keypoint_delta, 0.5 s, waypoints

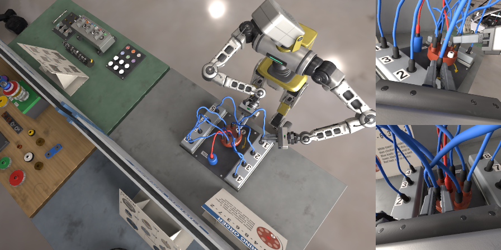R 67 1371 505, -55 42 -72, -79 0 61, 12. L 195 1398 436, -98 16 10, 10 0 100, 10. Base. Camera 1539, -15 92 35, 99 16 0

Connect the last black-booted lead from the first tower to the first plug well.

R497514496485500511504500498 L500510499499500490501500511 B500500500
